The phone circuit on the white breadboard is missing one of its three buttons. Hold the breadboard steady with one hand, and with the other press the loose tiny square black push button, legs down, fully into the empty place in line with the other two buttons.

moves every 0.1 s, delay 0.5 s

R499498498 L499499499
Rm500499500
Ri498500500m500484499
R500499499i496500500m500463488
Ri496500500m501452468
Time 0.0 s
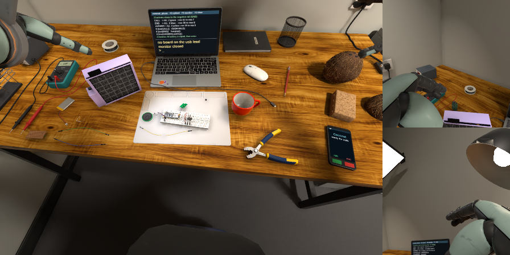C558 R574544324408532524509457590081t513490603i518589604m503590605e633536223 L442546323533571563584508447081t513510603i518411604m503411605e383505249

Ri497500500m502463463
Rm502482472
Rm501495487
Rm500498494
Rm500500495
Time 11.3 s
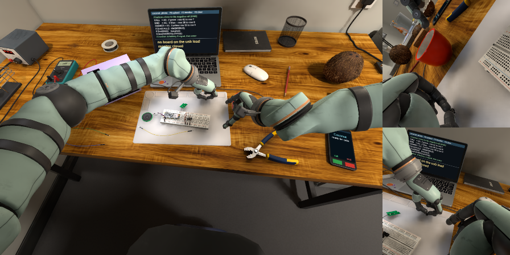C559 R524603322448585510519500598051t513496604i513583606m505537562e606534274 L510622353506598517400505506000t515468590i516454592m505463555e429568302

R483515505500500500500 L487500486499502500500
R486515504e485514510 L490500486
R489515504e489516507 L494500488500501500500
R491514503e493521504 L496500491500501500500
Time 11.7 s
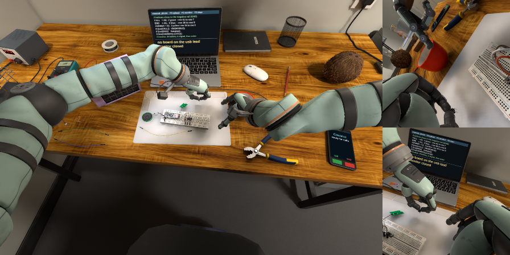C558 R520606323448585510519500598051t513496604i513583606m505537562e604537277 L503619348507598517400505508000t515468590i516454592m505462554e422566301

R493513502e496522502 L498500493
R496512501e497517501
R498510500e497511501
R499507499
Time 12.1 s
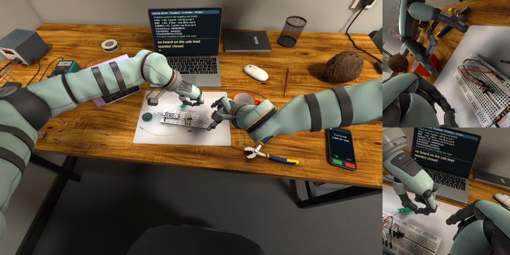C559 R513613326448585510519500598051t513496604i513583606m505537562e597543282 L498619343507598517401505510000t515468590i516454592m505462554e414566298

R500503499
R500500499
hold
Rt500504500
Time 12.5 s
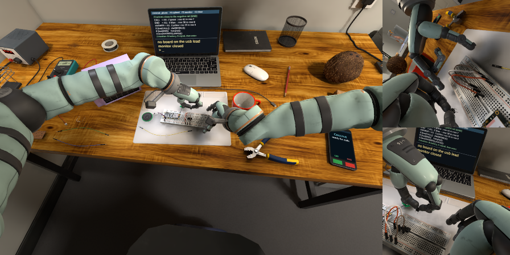C559 R510619327448585510519500598051t513496604i513583606m505537562e594551283 L497620341507598517401505511000t515468590i516454592m505462554e412567297

Rt500509500i500494499
Rt500513500i500490499
Rt500512500i500491499
Rt500505500i500490500
Rt499500500i500498500
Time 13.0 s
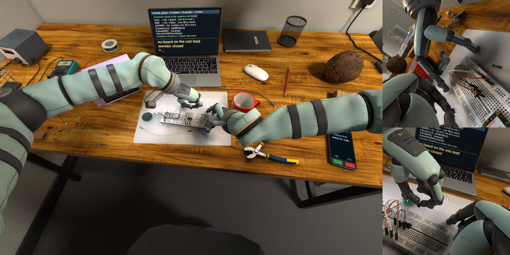C559 R510621327448585510519500598051t513496604i513583606m505537562e594553283 L497620341507598517401505511000t515468590i516454592m505462554e412566298

Rt500504500i500495500
Rt500508500i500493500m500500497
Ri500493500
Ri500493500
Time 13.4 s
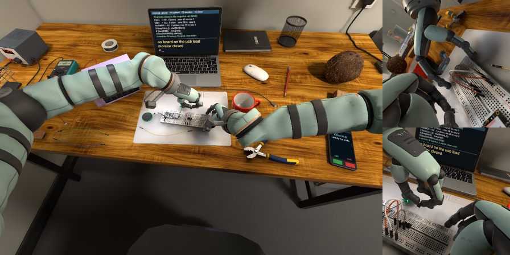C559 R510621327448585510519500598035t513507604i513574605m505537562e594553283 L497620341507598517401505511000t515468590i516454592m505462554e412566297

Rm500500497
hold
Rt500507499i501493500m500500497
L500498498
Rm500500497 L497498492500500499500
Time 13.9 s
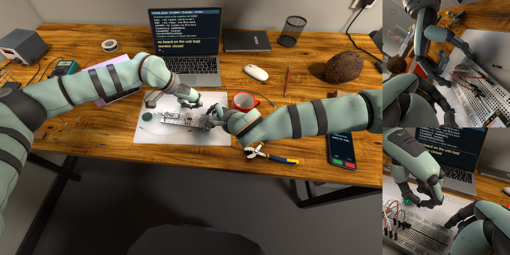C559 R510621327448585510519500598033t513509605i513572605m505537559e594553283 L497620341507598517401505511000t515468590i516454592m505462554e412566298

L494499487
L494499485499500498500
L495499486499500498500
L496499488499500498500
L496500490500500498500
L497501493
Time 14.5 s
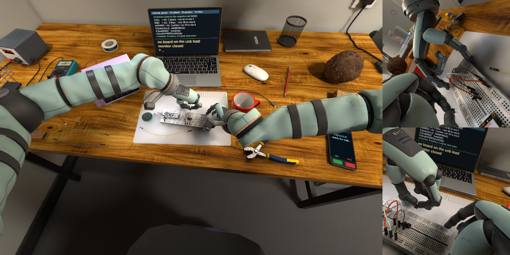C559 R510621327448585510519500598033t513509604i513572605m505537555e594553283 L496620339508598517401506511000t515468590i516454592m505462554e410567297

L498501495
L499500497499500500500
hold
hold
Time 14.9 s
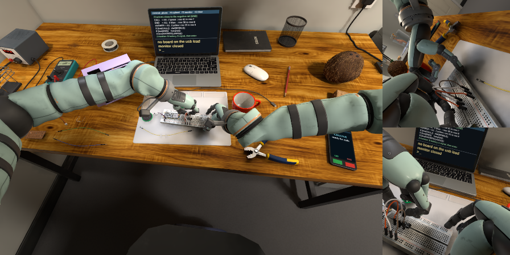C559 R510621327448585510519500598033t513509604i513572605m505537554e594553283 L494620333511598516401509511000t515468590i516454592m505462554e406567294

hold
Lt500497499i501504498
L501498499
hold
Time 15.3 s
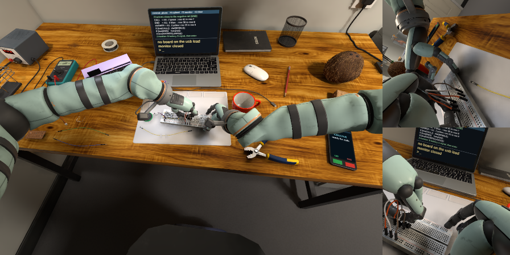C559 R510621327448585510519500598033t513509604i513572605m505537554e594553283 L493621332512598516401510511000t515468590i516454592m505462554e404568293

hold
hold
hold
L501499499499499500500
L501500499498499500500
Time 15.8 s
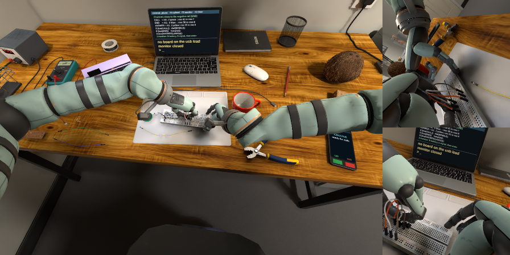C559 R510621327448585510519500598033t513509604i513572605m505537554e594553283 L494621332512598515401510511000t515469590i516455592m505462554e404568293

L500499499498499501500
hold
hold
L501499498
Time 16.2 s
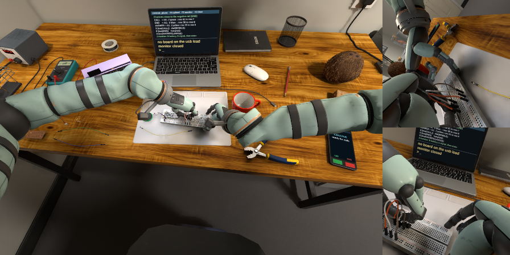C559 R510621327448585510519500598033t513509604i513572605m505537554e594553283 L494621332512598515401510511000t515469590i516455592m505462554e404568293

hold
L500499499
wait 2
L500498499
hold
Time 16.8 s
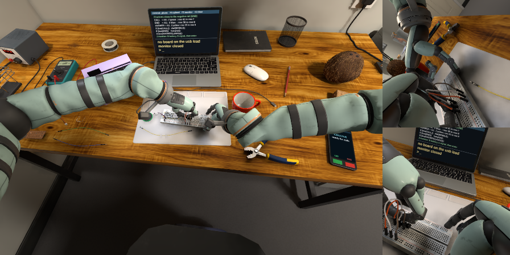C559 R510621327448585510519500598033t513509604i513572605m505537554e594553283 L494621332511599513401509509000t515469590i516455592m505462554e405568293

hold
L500498499t499496498
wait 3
L500499499
hold
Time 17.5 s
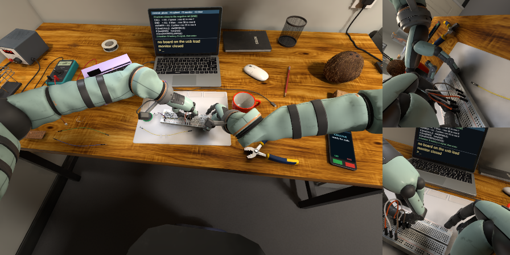C559 R510621327448585510519500598033t513509604i513572605m505537554e594553283 L494621332511599513401509509000t515469590i516455592m505462554e405568293

hold
hold
hold
hold
hold
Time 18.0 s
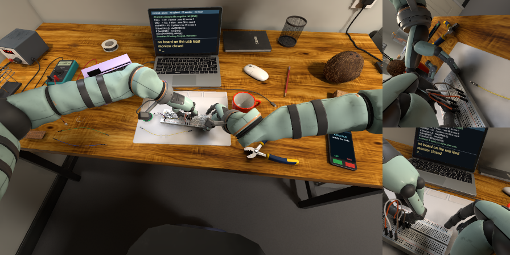C559 R510621327448585510519500598033t513509604i513572605m505537554e594553283 L494621332511599513401509509000t514469590i516455592m505462554e405568293

Lt501496498i500503499
hold
hold
L500499498
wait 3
Lt500498499i500501499
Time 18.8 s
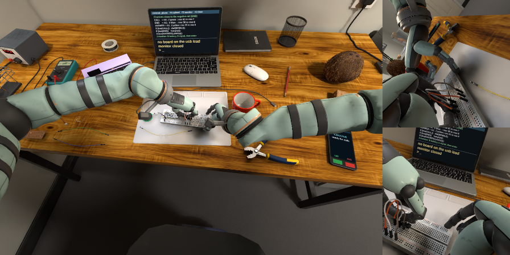C559 R510621327448585510519500598033t513509604i513572605m505537554e594553283 L494621332511599513401509509000t514468590i516455592m505462554e405568293

Lt499500500i500501500
Lt500501500i500499500
Lt500502500i500498500
Lt500503500i499497500
Lt500504500i499496500
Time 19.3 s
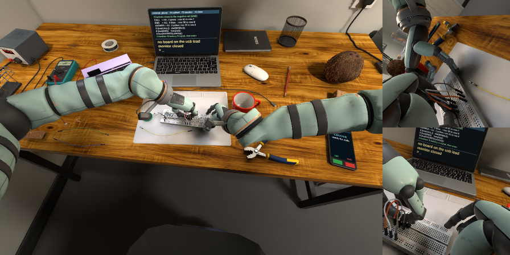C559 R510621327448585510519500598033t513509604i513572605m505537554e594553284 L494621332511599513401509509000t514468590i516455592m505462554e405568293

Li499494500
hold
hold
Li500500501
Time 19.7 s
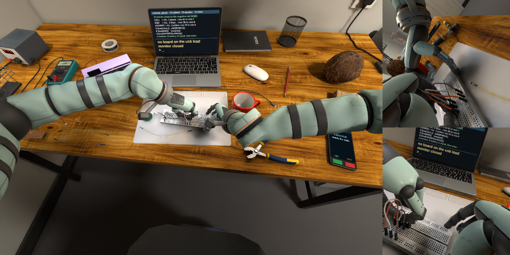C559 R510621327448585510519500598033t513509604i513572605m505537554e594553284 L494621332511599513401509509000t514469590i516455592m505462554e405568293

Lt501500500i500499500m500501503
Li500499500m500501506
L500497499i500500499m500501506
L500496499m500500505
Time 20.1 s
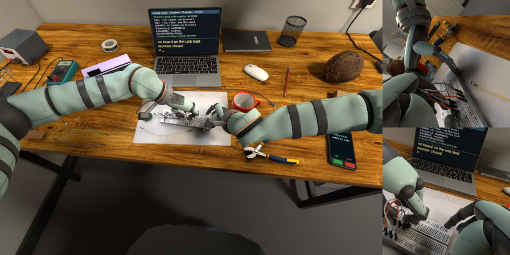C559 R510621327448585510519500598033t513509604i513572605m505537554e594553283 L494621332511599513401509509005t514473590i515449591m505462554e405568293

L501495499500500498500i500501500m500500503
L502494499501500494500
L503494498501500492500
L504496498501500491500m500500501
L504497498501500493500
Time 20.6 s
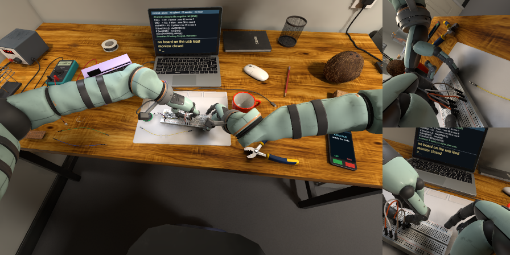C559 R510621327448585510519500598033t513509604i513572605m505537554e594553283 L494621332511599513401509509005t514473590i515448592m505464559e405568293

L504498498
L504498498
hold
hold
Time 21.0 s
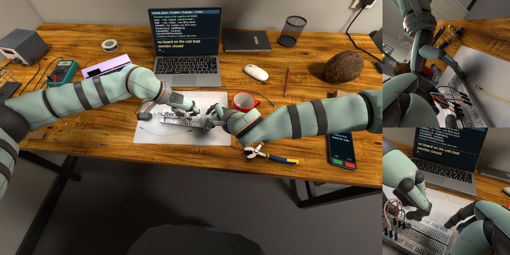C559 R510621327448585510519500598033t513509604i513572605m505537554e594553283 L495619332518597514402517509005t515473590i515448592m505464562e403570292

hold
L500500499
L500502499
L501503499
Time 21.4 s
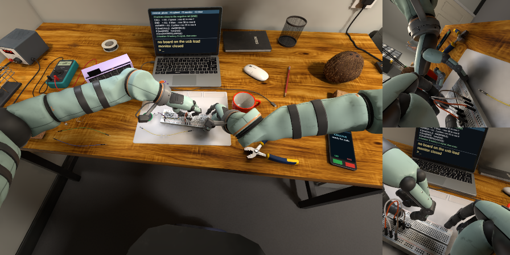C559 R510621327448585510519500598033t513509604i513572605m505537554e594553283 L496619331524596515403523510005t515473590i515448592m505464562e403572291

L501502499
L500502498
L500503498
L500504499
L500505499
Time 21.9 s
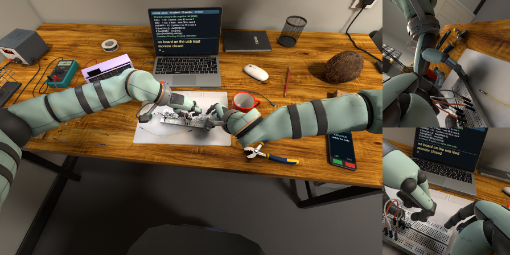C559 R510621327448585510519500598033t513509604i513572605m505537554e594553283 L497619331524596514403523510005t515473590i515448592m505464562e403572291

Lt501502502
L501502499t501503503
L501498499t501503504
L501494499
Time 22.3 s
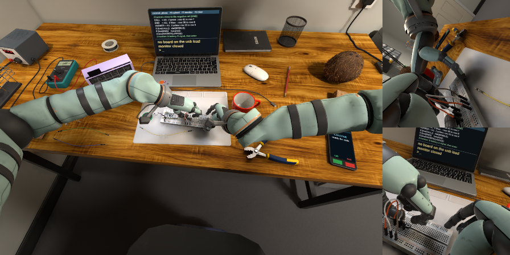C559 R510621327448585510519500598033t513509604i513572605m505537554e594553284 L497621331524596515403522510004t514472589i515448592m505464562e403573291

L501493500t501503503
L501492501
L501492502t500500499
L501494502
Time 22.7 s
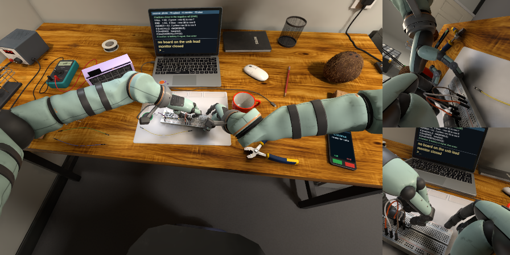C558 R510621327448585510519500598033t513509604i513572605m505537554e594553284 L497621332524596515403522510003t514471588i515448592m505464562e403573291

L501496501t499499498
hold
L500498499t500499500
hold
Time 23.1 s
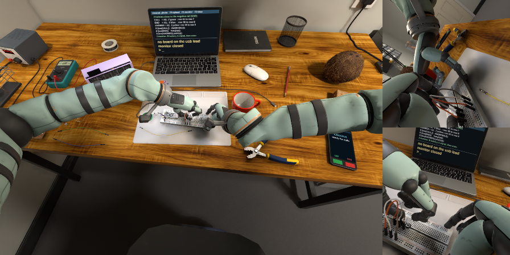C559 R510621327448585510519500598033t513509604i513572605m505537554e594553283 L497619332524596514403522510006t515474592i515448592m505464562e403572291

Rt499505500i500494500 L500496500
Rt500502500i500498500 L500486506
Rt500499500i500501500 L500475511
Rt500499500i500502500 L497470509
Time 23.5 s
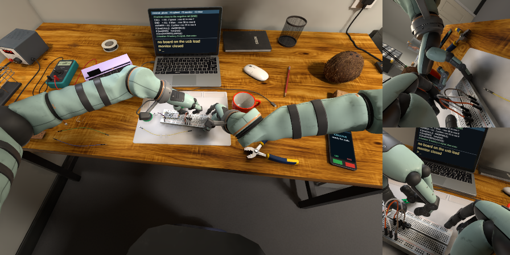C559 R510621327448585510519500598033t513509604i513572605m505537554e594553283 L497618333524596514403522510005t514473590i515448592m505464562e404572291

Rt500498500i500502500 L492470504
R500498499t500498500i500502500 L487474501
Rt500493500i500505500m500500501 L485478499
R500497499t500489500i500510500m500500504 L483482498
R501493498t500496501i500503501m500500505 L483486498
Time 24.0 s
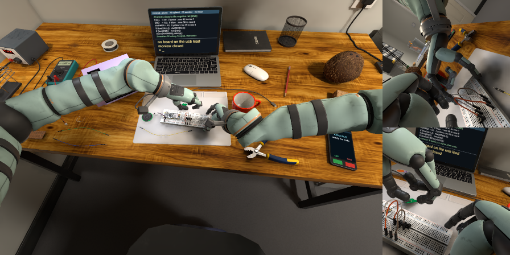C559 R510621327448585510519500598034t513508604i513573605m505537554e594553283 L497612335524596515403522510004t515473591i515448592m505464562e404569293

R505481496t500496500i500503500m500500505 L484490498
R510470494t500493499i500505499m500500504 L486493498500500500500
R513469491t500490498i500508498m500500503e514475492 L489495499
R513473488m500500502e514476491 L492496499
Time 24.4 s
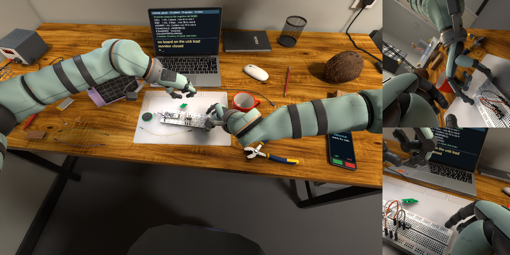C559 R510621327448585510519500598039t512505604i513576605m505537554e594553283 L492601337524596515403523510004t515473591i515448592m505464562e400563292

R512478486
R511483486m500500501
R508487489
R506492491
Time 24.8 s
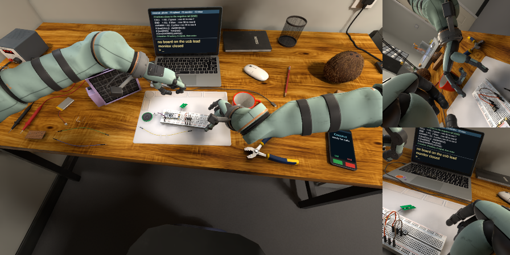C559 R512614326448585510519500598050t512497605i512583605m505536560e597548282 L485597336524596515403523510004t515473591i515448592m505464562e395560289

R503495495
hold
R500499499
hold
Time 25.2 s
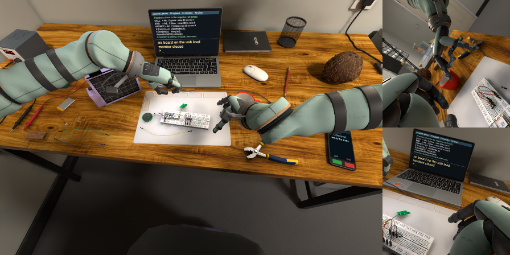C558 R518605321448585510519500598060t512489603i513588604m505536562e603540278 L482597337524596515403523510004t515473591i515448592m505464562e394560288

hold
hold
hold
hold
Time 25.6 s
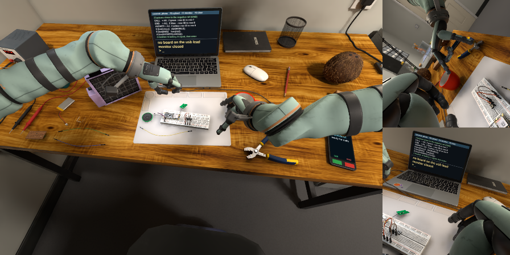C558 R519603319448585510519500598061t512489603i513588604m505536562e605539277 L483597337524596515403523510004t515473591i515448592m505464562e394560288

hold
hold
hold
hold
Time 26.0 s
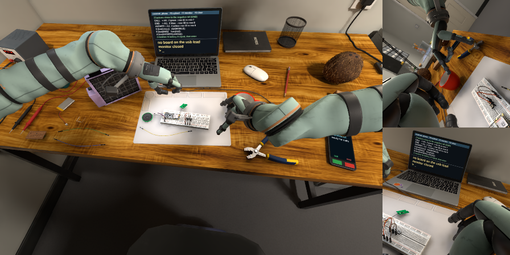C558 R519603319448585510519500598061t512489603i513588604m505536562e605539276 L483597337524596515403523510004t515473591i515448592m505464562e394560288

hold
hold
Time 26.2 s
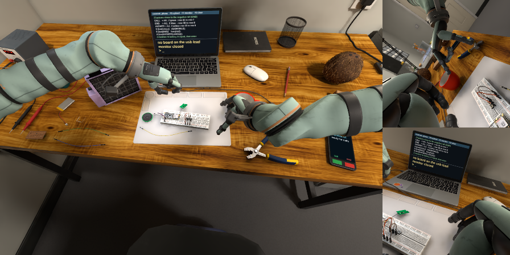C558 R519603319448585510519500598061t512489603i513588604m505536562e605539276 L483597337524596515403523510004t515473591i515448592m505464562e394560288

hold
hold
hold
hold
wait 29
done
